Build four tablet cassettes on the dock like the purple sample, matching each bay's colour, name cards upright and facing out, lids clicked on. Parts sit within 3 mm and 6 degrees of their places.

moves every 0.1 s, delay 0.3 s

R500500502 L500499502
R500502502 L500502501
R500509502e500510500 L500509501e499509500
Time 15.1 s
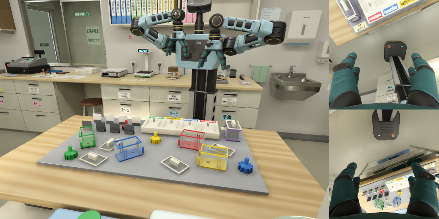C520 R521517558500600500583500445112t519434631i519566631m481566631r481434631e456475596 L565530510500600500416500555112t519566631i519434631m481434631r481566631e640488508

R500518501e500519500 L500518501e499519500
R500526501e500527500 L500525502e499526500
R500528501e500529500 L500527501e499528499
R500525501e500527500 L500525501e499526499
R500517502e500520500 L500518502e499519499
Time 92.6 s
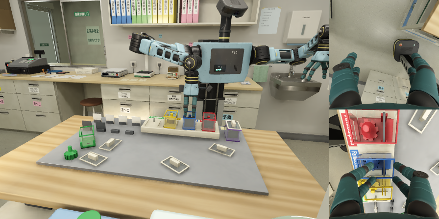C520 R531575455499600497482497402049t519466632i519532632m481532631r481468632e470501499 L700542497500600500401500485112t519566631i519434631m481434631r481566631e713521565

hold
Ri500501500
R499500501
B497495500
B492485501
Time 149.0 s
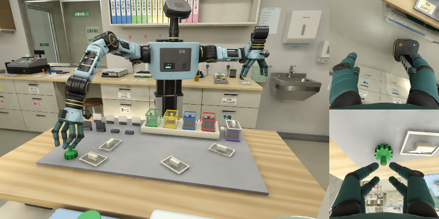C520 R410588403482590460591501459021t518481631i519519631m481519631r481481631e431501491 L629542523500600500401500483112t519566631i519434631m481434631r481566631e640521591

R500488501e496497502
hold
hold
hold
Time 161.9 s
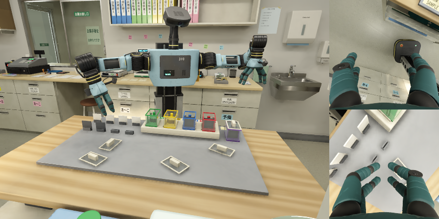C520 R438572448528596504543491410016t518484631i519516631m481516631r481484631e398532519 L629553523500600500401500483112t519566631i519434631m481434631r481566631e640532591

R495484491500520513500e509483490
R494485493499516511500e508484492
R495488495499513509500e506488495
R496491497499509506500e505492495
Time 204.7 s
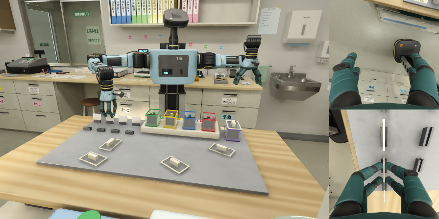C520 R428591486500600500481500402002t518491631i519509632m481509631r481489631e392529554 L620553520500600500400500500112t519566631i519434631m481434631r481566631e643532585

Rt500511496i500485493m500487493r500512494
Rt500512495i500481491m500484492r500516492
Ri500482491m500485492
hold
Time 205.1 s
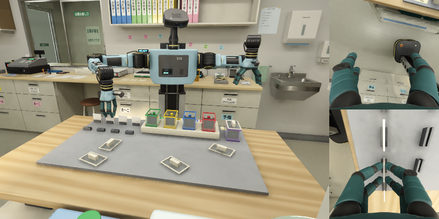C520 R428591486500600500481500402000t518492631i519508631m481508631r481491631e392529554 L620553520500600500400500500112t519566631i519434631m481434631r481566631e643532585

R500496501
R500490501
R503477501
R510462500
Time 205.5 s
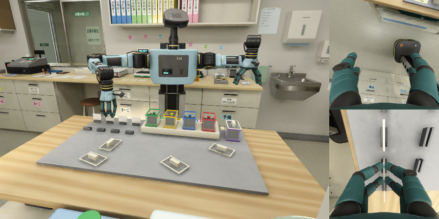C520 R428591486500600500481500402000t518492631i519507631m481507631r481492630e392529554 L620553520500600500400500500112t519566631i519434631m481434631r481566631e643532585

R524451498
R541446496e512483475
R559451494e521482461
R574462492e530481452
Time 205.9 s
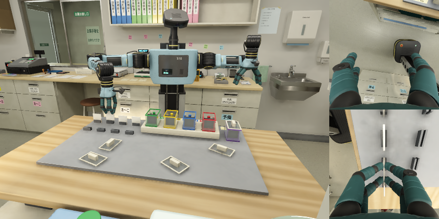C520 R429585486500600500481500402000t518493631i519507631m481507631r481492630e392528554 L620553520500600500400500500112t519566631i519434631m481434631r481566631e643532585

R584477491e539483447
R588489491e546485447
R589496491500499499500
R589499491
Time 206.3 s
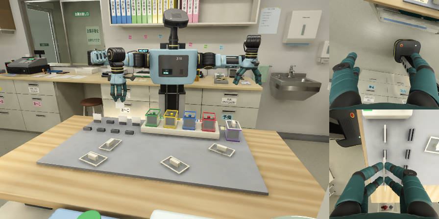C520 R450567483499600500481500402000t518493631i519507631m481507631r481492630e402521538 L620553520500600500400500500112t519566631i519434631m481434631r481566631e643532584

R589500491
R589501491e570494463
R589501490
R589501490
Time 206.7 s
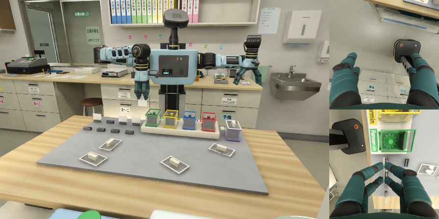C520 R477565480499600500482500402000t518493631i519507631m481507631r481492630e416518524 L620553520500600500400500500112t519566631i519434631m481434631r481566631e643532584

R584501491
R576501493
R560503494
R542507496e546504502
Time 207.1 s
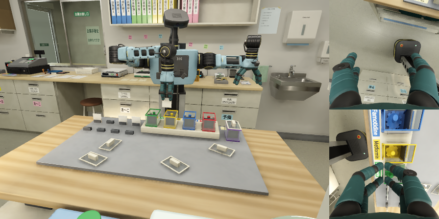C520 R508565476499600501482501402000t518493631i519507631m481507631r481492630e442516513 L620553520500600500400500500112t519566631i519434631m481434631r481566631e643532585

R524512497e528504502
R511516498499499499500
R503515499
hold
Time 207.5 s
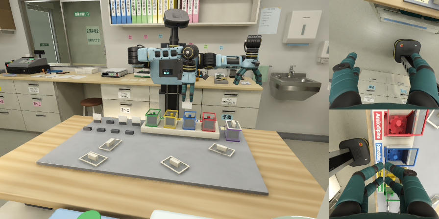C520 R531566474499600501482501402000t518493631i519507631m481507631r481492630e465517511 L621553520500600500400500500112t519566631i519434631m481434631r481566631e643532584

R499503501500500499500
hold
hold
hold
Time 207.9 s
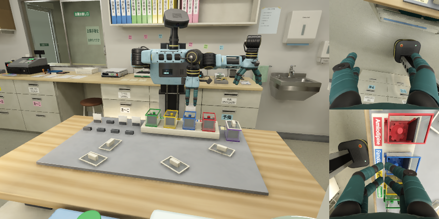C520 R534571473500600500483500401000t518493631i519507631m481507631r481492630e468519511 L620553520500600500400500500112t519566631i519434631m481434631r481566631e643532584

hold
R498500501
hold
hold
R498499501
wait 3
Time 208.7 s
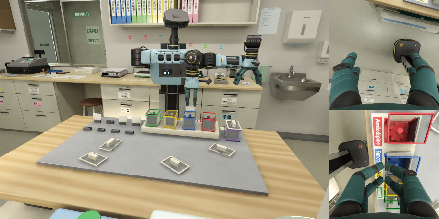C520 R534571473500600501483501402000t518493631i519507631m481507631r481492630e467519511 L620553520500600500400500500112t519566631i519434631m481434631r481566631e643532584

R499501500
R499502498500500501500
R498504497
R498505498
R498506499
R499506500
R499506501
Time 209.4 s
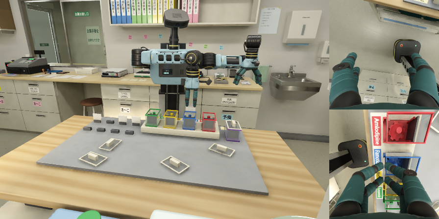C520 R534572472500600501483501402000t518493631i519507631m481507631r481492630e468520511 L620553520500600500400500500112t519566631i519434631m481434631r481566631e643532584

R499507501
R499507502
R499507502
R499506502t500509496i500485493m500488494r500513494
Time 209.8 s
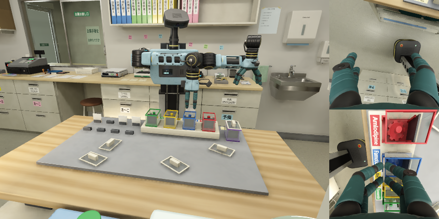C520 R534574472499600501483501402000t518493631i519507631m481507631r481492630e468521511 L620553520500600500400500500112t519566631i519434631m481434631r481566631e643532584

R499504502t500504499i500494498m500495498r500506498
Rt500499500i500501500m500501500r500499500
Rt500497500i500503500m500503500r500497500
R499500501t500495500i500505500m500504500r500495500
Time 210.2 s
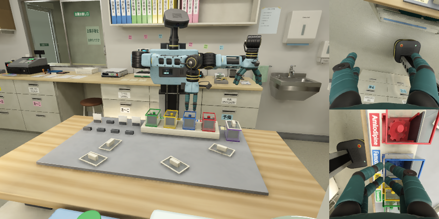C520 R534577472499600501483501402000t518492631i519507631m481507631r481492630e468522511 L620553520500600500400500500112t519566631i519434631m481434631r481566631e643532584

Rt500494500i500506499m500506500r500494500
Rt500496500r500496500
Ri500503499m500503500r500498500
Ri500501500
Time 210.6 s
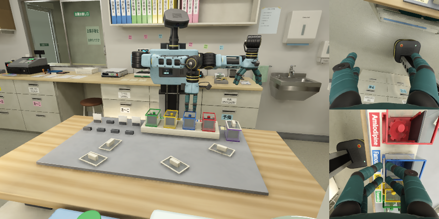C520 R534577472499600501483501402004t518490631i519510632m481510631r481489631e468522511 L620553520500600500400500500112t519566631i519434631m481434631r481566631e643532584

hold
hold
hold
hold
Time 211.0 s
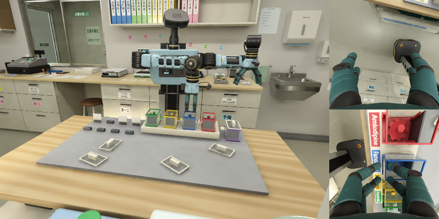C520 R534577472499600501483501402013t518486631i519515631m481514631r481485631e468522511 L620553520500600500400500500112t519566631i519434631m481434631r481566631e643532584

R497494502t500498500i500501500m500502500r500499500
R493490502
R480491503
R465494505i500501500r500499500e466493497
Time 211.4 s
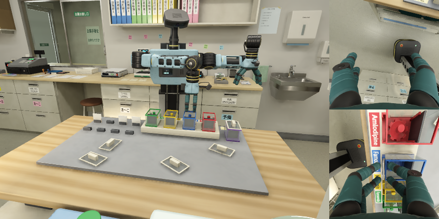C520 R534577472499600501483501401013t518486631i519515631m481514631r481485631e468522511 L620553520500600500400500500112t519566631i519434631m481434631r481566631e643532584

R444497506
R428499508
R416500510500501500500
R411500511e421500520
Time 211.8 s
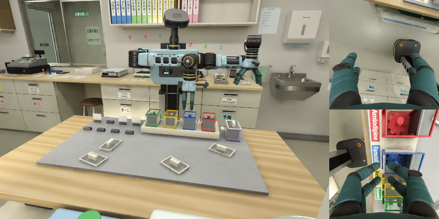C520 R529575472499600500483500401016t518484631i519516631m481516631r481485631e462521510 L621553520500600500400500500112t519566631i519434631m481434631r481566631e643532584

R409500511e424500528
R410500511e429501535
R416501511
R426505509
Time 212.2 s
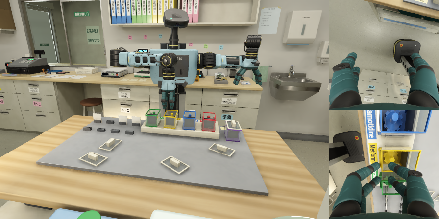C520 R502574475500600499482499402016t518484631i519516631m481516631r481484631e435520514 L620553520500600500400500500112t519566631i519434631m481434631r481566631e643532585

R444516507
R462527505
R480529503500501500500
R491525502
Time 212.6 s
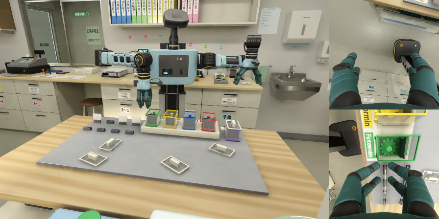C520 R473575478500600499482499402016t518484631i519516631m481516631r481484631e413521526 L620553520500600500400500500112t519566631i519434631m481434631r481566631e643532585

R497515501
hold
hold
hold
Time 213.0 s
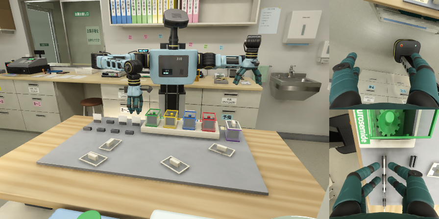C520 R464584479500600500481500402016t518484631i519516631m481516631r481484631e407526531 L620553520500600500400500500112t519566631i519434631m481434631r481566631e643532585

hold
hold
hold
R500500501
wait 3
R500502501
R500506501
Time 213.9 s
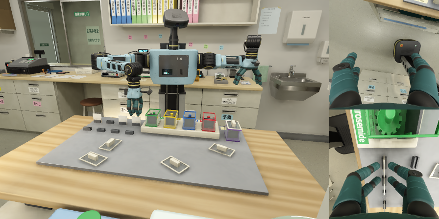C520 R464586479500600500481500402016t518484631i519516631m481516631r481484631e407526531 L620553520500600500400500500112t519566631i519434631m481434631r481566631e643532585

R500510501
R499512501t500506500i500495500m500495500r500505500
R499511501
R499509500t500506500i500495500
Rt500506500i500495500m500495500r500505500
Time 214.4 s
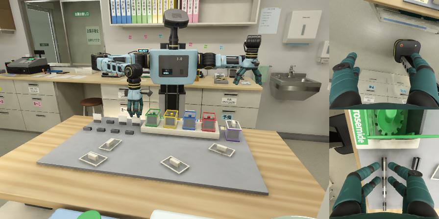C520 R464588479500600500481500402016t518484631i519516631m481516631r481484631e407527531 L620553520500600500400500500112t519566631i519434631m481434631r481566631e643532585

Rt500506500i500495500m500495500r500505500
Rt500506500i500495500m500495500
Rt500501499i500499500m500499500r500505500
Rt500504498i500495498m500496498r500503499
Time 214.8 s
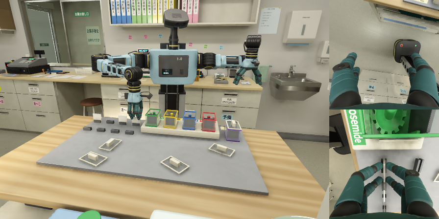C520 R464591479500600500481500402003t518491631i519510631m481510631r481490631e407528531 L620553520500600500400500500112t519566631i519434631m481434631r481566631e643532585

Rt500508496i500489495m500490495r500509496
Rt500512495i500483492m500483492r500514493
R499499501t500512494i500482491m500483492r500515492
R499493502
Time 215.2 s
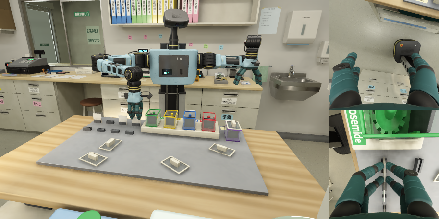C520 R464591479500600500481500402000t518493631i519509632m481509631r481492631e407528531 L620553520500600500400500500112t519566631i519434631m481434631r481566631e643532585

R499483501e501491500
R500468501e501486500 Le500499500
R501454501e502483499
R508446501e506480496
R517446501
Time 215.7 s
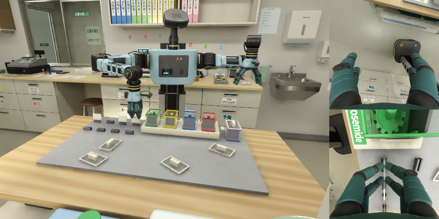C520 R464589479500600500481500402000t518494631i519508631m481508631r481493631e407527531 L620553520500600500400500500112t519566631i519434631m481434631r481566631e643532584

R535456500
R554469499500499501500
R572483498499499501500e550488466
R582493499498500500500e559489466
